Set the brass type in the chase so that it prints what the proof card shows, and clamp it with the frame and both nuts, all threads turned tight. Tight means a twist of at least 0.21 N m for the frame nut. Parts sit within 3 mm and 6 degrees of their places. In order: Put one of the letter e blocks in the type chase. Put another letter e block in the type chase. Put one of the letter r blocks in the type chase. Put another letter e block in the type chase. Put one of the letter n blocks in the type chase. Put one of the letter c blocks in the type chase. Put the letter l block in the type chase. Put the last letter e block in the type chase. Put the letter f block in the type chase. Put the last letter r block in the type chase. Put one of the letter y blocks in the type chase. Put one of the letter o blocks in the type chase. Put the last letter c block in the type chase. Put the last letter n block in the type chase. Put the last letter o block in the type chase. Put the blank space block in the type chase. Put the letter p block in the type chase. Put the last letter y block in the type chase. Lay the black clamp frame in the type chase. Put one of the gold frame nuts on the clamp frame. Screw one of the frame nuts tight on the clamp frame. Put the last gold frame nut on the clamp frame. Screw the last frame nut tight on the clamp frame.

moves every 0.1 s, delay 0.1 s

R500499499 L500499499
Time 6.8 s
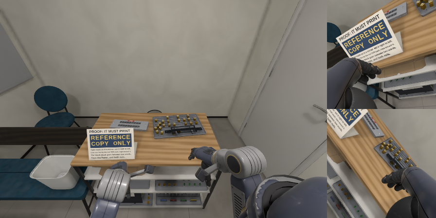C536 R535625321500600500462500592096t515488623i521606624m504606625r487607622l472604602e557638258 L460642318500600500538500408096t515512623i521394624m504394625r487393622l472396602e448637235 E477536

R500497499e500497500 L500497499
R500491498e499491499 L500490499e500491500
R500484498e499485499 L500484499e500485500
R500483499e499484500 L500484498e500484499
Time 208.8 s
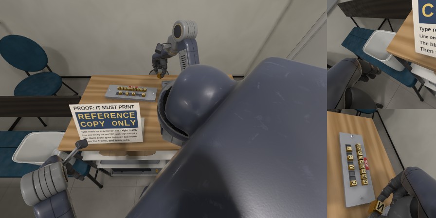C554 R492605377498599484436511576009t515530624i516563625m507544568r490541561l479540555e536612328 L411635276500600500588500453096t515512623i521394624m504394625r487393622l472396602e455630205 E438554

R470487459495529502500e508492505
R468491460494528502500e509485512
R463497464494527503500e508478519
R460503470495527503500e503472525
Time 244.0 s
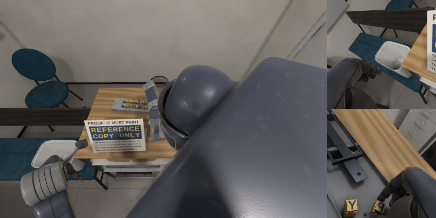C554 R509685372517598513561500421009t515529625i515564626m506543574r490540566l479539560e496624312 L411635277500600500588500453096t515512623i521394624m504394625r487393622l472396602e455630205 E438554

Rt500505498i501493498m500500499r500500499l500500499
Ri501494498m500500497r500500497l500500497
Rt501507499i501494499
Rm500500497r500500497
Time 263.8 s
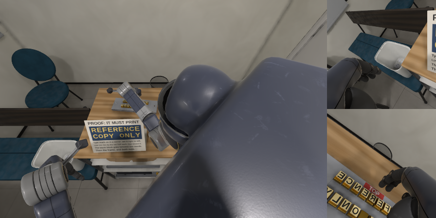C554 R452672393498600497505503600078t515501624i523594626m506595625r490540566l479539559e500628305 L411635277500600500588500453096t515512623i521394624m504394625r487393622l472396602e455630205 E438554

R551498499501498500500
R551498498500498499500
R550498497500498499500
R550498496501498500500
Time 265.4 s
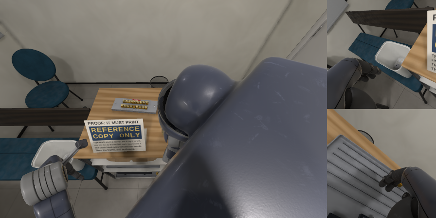C554 R542672384499600500493500600081t515499624i523595626m506595625r490540566l479539559e512632290 L411635277500600500588500453096t515512623i521394624m504394625r487393622l472396602e455630205 E438554

R545503488501498499500
R539503489501498499500
R530503492500498500500
R521504494500498500500
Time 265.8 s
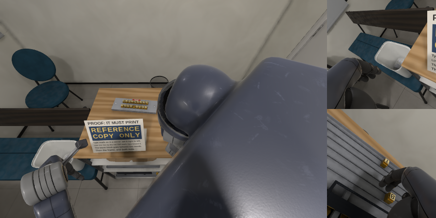C554 R561674379500600502490498599081t515499624i523595626m506595625r490540566l479539559e516631296 L411635277500600500588500453096t515512623i521394624m504394625r487393622l472396602e455630205 E438554

R513504496
R506502497
hold
hold
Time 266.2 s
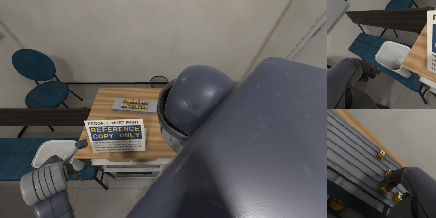C554 R568676378499600502488498599081t515499624i523595626m506595625r490540566l479539559e519630299 L411635277500600500588500453096t515512623i521394624m504394625r487393622l472396602e455630205 E438554

hold
R494506498
R488512497
R489515497
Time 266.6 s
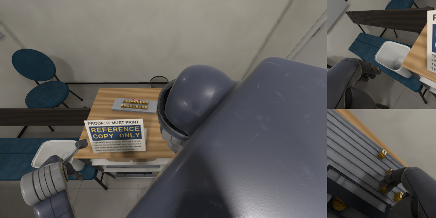C554 R566678378500600502488498599081t515499624i523595626m506595625r490540566l479539559e518630299 L411635277500600500588500453096t515512623i521394624m504394625r487393622l472396602e455630205 E438554

R493514498
R497512498501500500500
R500509499
R501505499
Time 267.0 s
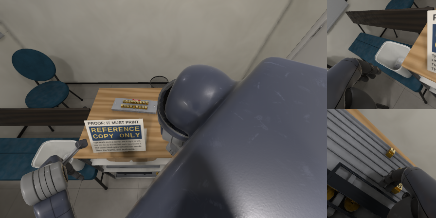C554 R563684377500600502488498599081t515499624i523595626m506595625r490540566l479539559e516631296 L411635277500600500588500453096t515512623i521394624m504394625r487393622l472396602e455630205 E438554

hold
hold
Rt500504500i500497500m500496500
Rt500512500i500489500m500488500
Rt500512500m500488500
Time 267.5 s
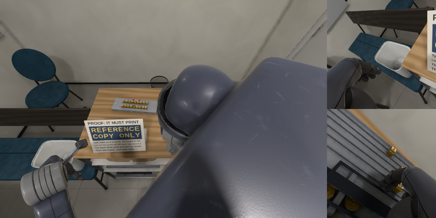C554 R563685377500600502488497599076t515501624i523593626m506592625r490540566l479539559e516631296 L411635277500600500588500453096t515512623i521394624m504394625r487393622l472396602e455630205 E438554

Rt500510500i500490500m500495500
Rt500502500i500502500m501500500r500500499
Rt500507500i500501500m500498499r500500497l500501498
Rl500500497
Ri500497500m500495500r500500497
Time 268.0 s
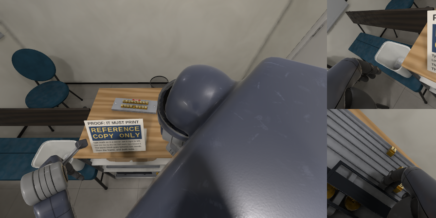C554 R563685377500600502488498599067t515506624i524588626m506588625r490540565l479539558e516631296 L411635277500600500588500453096t515512623i521394624m504394625r487393622l472396602e455630205 E438554

Rt500507500r500500497l501500498
Rr500500497l501501498
Rr500500497l501501498
R500498499
R500496499r500501498l500501498
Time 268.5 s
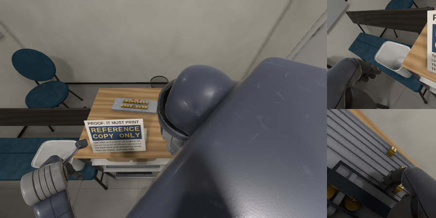C554 R563685377500600503488497599066t515506624i524588626m506587626r490540560l479540554e516631296 L411635277500600500588500453096t515512623i521394624m504394625r487393622l472396602e455630205 E438554

R500493499
R500489499
R500484499r500501498l500501499
R500478498
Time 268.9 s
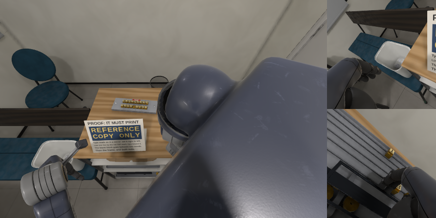C554 R563682377500600502488498599066t515506624i524588626m506587626r490541559l479541553e516631296 L411635277500600500588500453096t515512623i521394624m504394625r487393622l472396602e455630205 E438554

R499474499
R491479501
R482487502
R471493502
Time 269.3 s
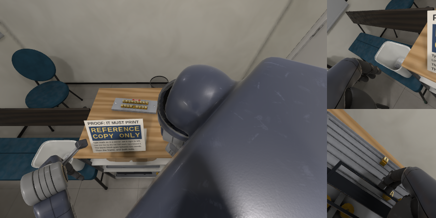C554 R560673378500600503488497599066t515506624i524588626m506587626r490542557l478542552e516631295 L411635277500600500588500453096t515512623i521394624m504394625r487393622l472396602e455630205 E438554

R462495504
R455496506
R450496506
R448497506
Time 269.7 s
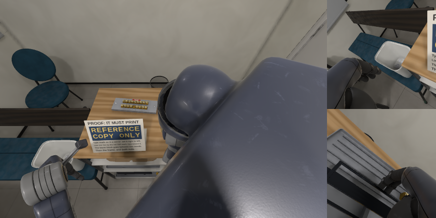C554 R542671380500600502488498599066t515506624i524588626m506587626r490542557l478542552e513632288 L411635277500600500588500453096t515512623i521394624m504394625r487393622l472396602e455630205 E438554

R449498506
R449499507
R449499507
R449499506t501507500r499501500
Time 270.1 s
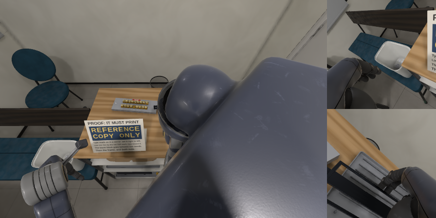C554 R519671384500600502488498599066t515506624i524588626m506587626r490542557l478542552e512632282 L411635277500600500588500453096t515512623i521394624m504394625r487393622l472396602e455630205 E438554

R449499506
R448500506
R449500506
R449501507
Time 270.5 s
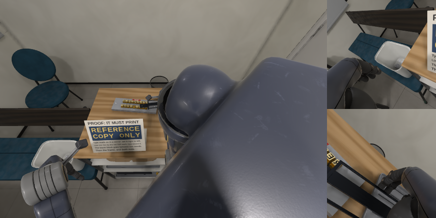C554 R496672387500600502488498599066t516506624i524588626m506587626r490542557l478542552e513632283 L411635277500600500588500453096t515512623i521394624m504394625r487393622l472396602e455630205 E438554

R449501507
R449502506
R449502506
R451503506500503500500e489496526
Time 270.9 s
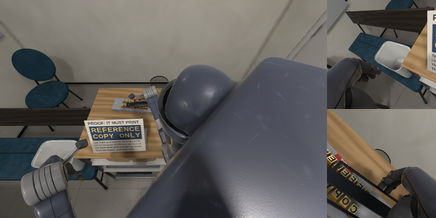C554 R470674391500600502488498599066t516506624i524588626m506587626r490542557l478542552e509631294 L411635277500600500588500453096t515512623i521394624m504394625r487393622l472396602e455630205 E438554

R454503505500507499500e486494528
R461503504501510498500
R468503503501512498500
R478504502500511499500
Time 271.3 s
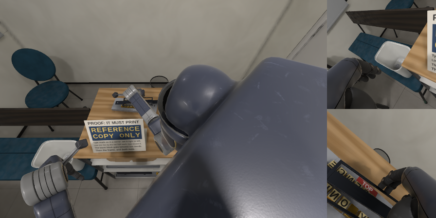C554 R453676394503600502502498600066t516506624i524588626m506587626r490542557l478542552e502628305 L411635276500600500588500453096t515512623i521394624m504394625r487393622l472396602e455630205 E438554

R487503501500509499500
R495501499
R499499499
hold
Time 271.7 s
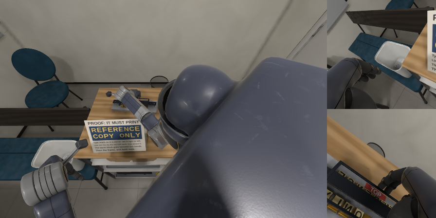C554 R449677394505600502510498599066t516506624i524588626m506587626r490542557l478542552e498626308 L411635276500600500588500453096t515512623i521394624m504394625r487393622l472396602e455630205 E438554

hold
hold
hold
R501499498502500500500
R501500498
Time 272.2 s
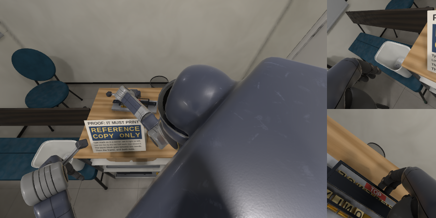C554 R449678394504600502510497599066t516506624i524588626m506587626r490542557l478542552e498626307 L411635276500600500588500453096t515512623i521394624m504394625r487393622l472396602e455630205 E438554

R501502498502500499500t499507500m500495499
R500502499
R500502498500500500500
R501500499
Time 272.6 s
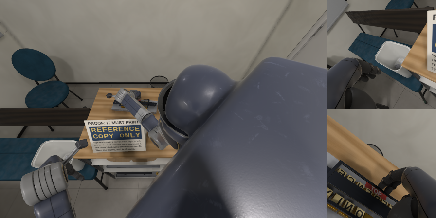C554 R449679394505600504510495599066t516506624i524588626m506587625r490542557l478542552e498627307 L411635276500600500588500453096t515512623i521394624m504394625r487393622l472396602e455630205 E438554

R501500499
hold
R500498499
R500498499
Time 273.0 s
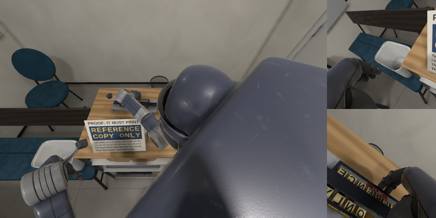C554 R450680394505600504510496599066t516506624i524588626m507587625r490542557l478542552e499627307 L411635276500600500588500453096t515512623i521394624m504394625r487393622l472396602e455630205 E438554

R500499498
hold
R501500498
R501501499500500501500
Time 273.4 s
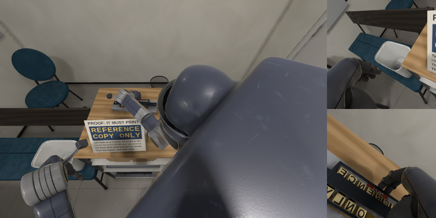C554 R449680394505600504510495599066t516506624i524588626m507587625r490542557l478542552e499627307 L411635276500600500588500453096t515512623i521394624m504394625r487393622l472396602e455630205 E438554

R501501500500499502500
R501501500
R501500499501500501500
R501499498501501501500
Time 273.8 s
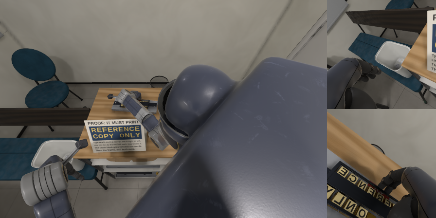C554 R449681395503600504509496600066t516506624i524588626m507587625r490542557l478542552e499627307 L411635276500600500588500453096t515512623i521394624m504394625r487393622l472396602e455630205 E438554

R501498497500501501500
R501498497500501501500
R501499498
R501500500
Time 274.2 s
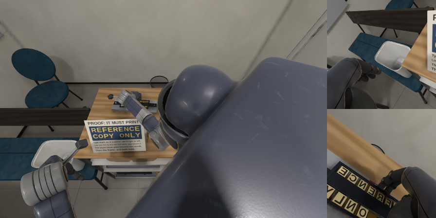C554 R450682394502600505510495599066t516506624i524588626m507587625r490542557l478542552e499627306 L411635276500600500588500453096t515512623i521394624m504394625r487393622l472396602e455630205 E438554

R501501500500499500500
R501501498
R500501498
R500500499
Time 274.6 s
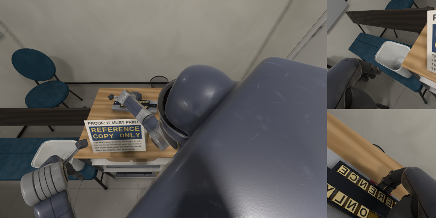C554 R450683394502600504510496599066t516506624i524588626m507587625r490542557l478542552e499627306 L411635276500600500588500453096t515512623i521394624m504394625r487393622l472396602e455630205 E438554

hold
hold
R501500499t500506500i500498500m499496499
Rt500502500i500499500m500499500
Rt500499500i500501500m500501500
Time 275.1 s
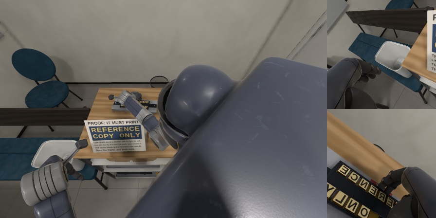C554 R450683395502600504510496599067t515506624i524588626m506587625r490542557l478542552e499627307 L411635277500600500588500453096t515512623i521394624m504394625r487393622l472396602e455630205 E438554

Rt500498500i500503500m500502500
Rt500496500i500504500m500503500
R500500498t500495500i500505500m500504500
Rt500494500m500505500r500498503l500499502
Rt500494500r501498504l501497503
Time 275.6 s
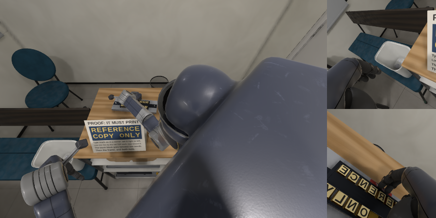C554 R450683395502600504510496599075t515502624i524593626m506592625r490542558l478542552e499627307 L411635277500600500588500453096t515512623i521394624m504394625r487393622l472396602e455630205 E438554

Rr501497504l500499503
Rr500498503l500500502
Rr500500502l500500502
Rt499500500r500500502
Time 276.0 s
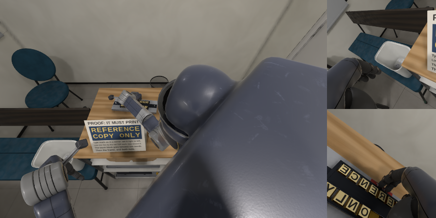C554 R450683394502600504510496599081t515498624i524594626m506594625r490539562l478540556e499627307 L411635277500600500588500453096t515512623i521394624m504394625r487393622l472396602e455630205 E438554

Rr500500502l500500502
Rt500501500r500500502
Rl500500502
R501498499t500501500r500501501
R501494499r500501501l501499501
R501489499t500501500
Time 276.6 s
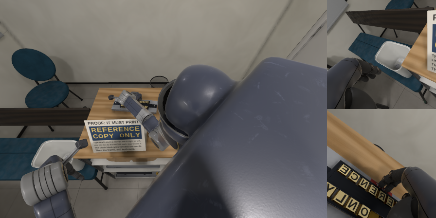C554 R450683394502600504510496599081t515498624i524594626m506594625r490540565l478540559e499627307 L411635277500600500588500453096t515512623i521394624m504394625r487393622l472396602e455630205 E438554

R500483499
R502479498500500501500t500504500i500497500m500496500
R509482497498499501500t500512500i500489500m500488500
R519489497496497501500i500489500m500488500
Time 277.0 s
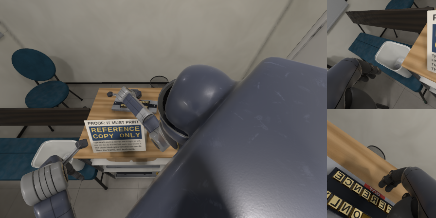C554 R451675394501600503509497600071t515503625i524590626m506589625r490540566l479539559e500628305 L411635277500600500588500453096t515512623i521394624m504394625r487393622l472396602e455630205 E438554

R529493495497498501500t500511500i500489500m500488500
R537494492t500510500i500491500m500495500
R543495491t500503500i500495500m500495500
R548496490t500502500i500496500m500496500
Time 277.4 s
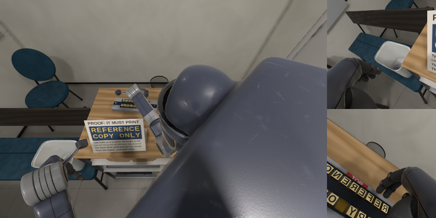C554 R467673391500600501507500600047t515516625i524577626m506579625r490540566l479539559e507631298 L411635277500600500588500453096t515512623i521394624m504394625r487393622l472396602e455630205 E438554

R549497490t500499500m500499500
R549497490t500505499i500496499m500498499r500500499l500500499
R550498490t500503500i500499500m500499500r499500500l500500501
R550499490t500503500i500499500m500497500l500501500
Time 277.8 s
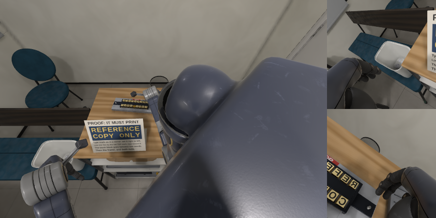C554 R486672388500600501507499600042t515518624i524574625m506576625r490540565l479539559e511632289 L411635277500600500588500453096t515512623i521394624m504394625r487393622l472396602e455630205 E438554

R550499489t499500500i500502500m500500501r500500501l500500501
R550499490i500501500
R550500490t500499500m500501500
R549501490
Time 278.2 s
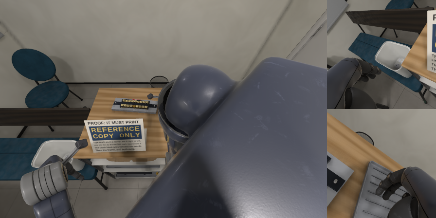C554 R508672384500600501507499600042t515518624i524575625m506575626r490540566l479539560e513632281 L411635277500600500588500453096t515512623i521394624m504394625r487393622l472396602e455630205 E438554

R549501490
R550501490
R550502489
R549503490
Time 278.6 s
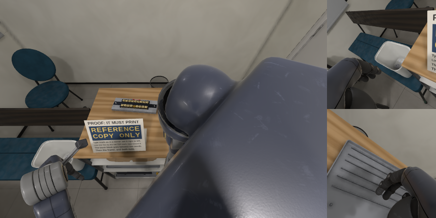C554 R530673379500600501507499600042t515518624i524575625m506575625r490540566l479539560e512632278 L411635277500600500588500453096t515512623i521394624m504394625r487393622l472396602e455630205 E438554

R548503490
R545504491
R538504492
R530504493
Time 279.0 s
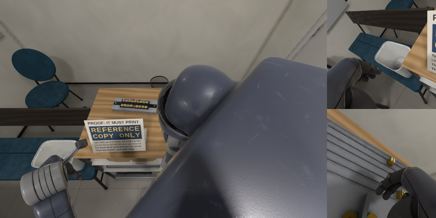C554 R550675376500600501507499600042t515518624i524575625m506575625r490540566l479539560e511632283 L411635277500600500588500453096t515512623i521394624m504394625r487393622l472396602e455630205 E438554

R521505495
R513505496
R507502498
hold
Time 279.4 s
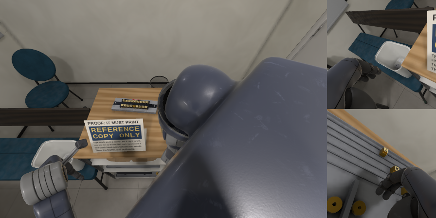C554 R558677374500600500507500600042t515518624i524575625m506575625r490540566l479539560e512632287 L411635277500600500588500453096t515512623i521394624m504394625r487393622l472396602e455630205 E438554

hold
R500499498
hold
hold
R493504499
